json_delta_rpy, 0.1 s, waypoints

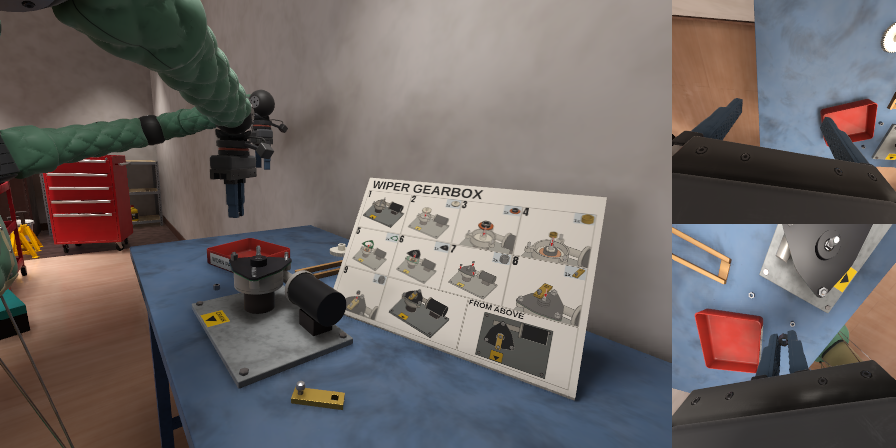R 639 -168 1045, 0 0 -100, -64 -76 0, 12. L 809 275 1123, 0 0 -100, 0 -100 0, 110. Camera 518 -903 1183, 44 87 -22, 90 -44 3

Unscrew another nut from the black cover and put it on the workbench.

{"right": {"position": {"x": -36.0, "y": 53.7, "z": -54.6}, "rotation": {"roll": 0.2, "pitch": 0.2, "yaw": -30.6}, "grip": 0.07}, "left": {"position": {"x": -0.1, "y": 0.7, "z": 0.2}, "rotation": {"roll": 0.0, "pitch": -0.1, "yaw": 0.0}}}
